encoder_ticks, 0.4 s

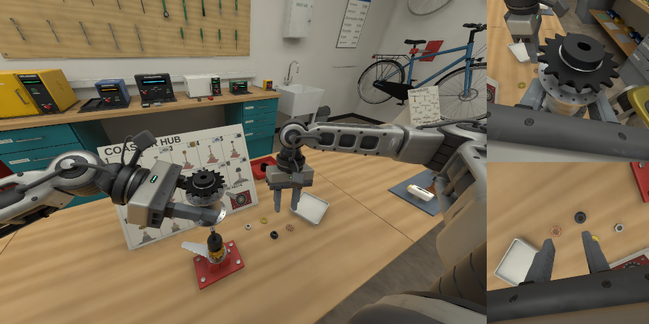R joints 87 71 -90 118 -82 92 -114, 341 -288 113, -17 7 -98, 33 95 1, 38. L joints 78 31 -79 106 -46 49 -59, 334 -85 238, -37 -85 -37, -91 40 0, 48. Torso joints 432. Base. Camera 119 -41 474, 74 -38 -56, -45 -89 0
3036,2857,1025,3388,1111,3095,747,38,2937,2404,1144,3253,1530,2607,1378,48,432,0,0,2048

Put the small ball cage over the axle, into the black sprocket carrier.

2949,2941,979,3468,907,2953,596,38,2883,2404,1127,3242,1506,2594,1331,38,432,0,0,2048
